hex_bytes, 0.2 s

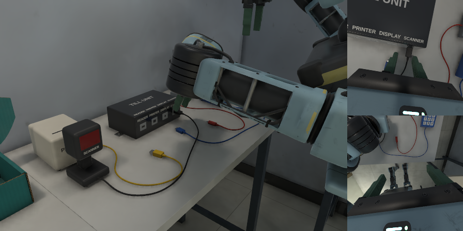R 238 110 877, 0 100 0, 49 0 87, 110. L 25 371 900, -33 90 28, 66 1 75, 38. Camera 443, 0 41 91, 100 0 0

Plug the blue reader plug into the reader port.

8007FF8008008008000006E56A375F7BF80888C990
